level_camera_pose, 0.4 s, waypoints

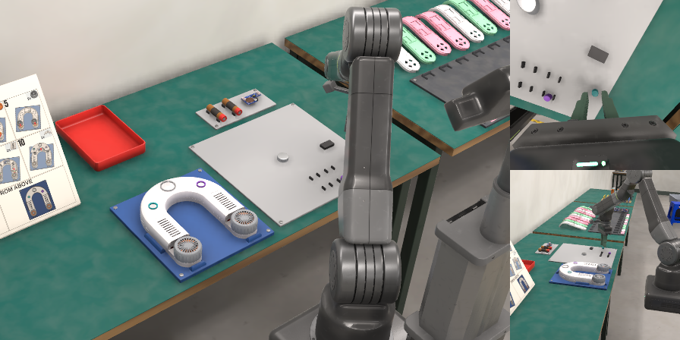R 315 1227 1644, 0 100 0, 36 0 93, 24. Base. Camera 1259, 4 62 78, 100 -6 0
R579807661500600500536500593024 B500500500

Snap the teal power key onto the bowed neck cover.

R579811661
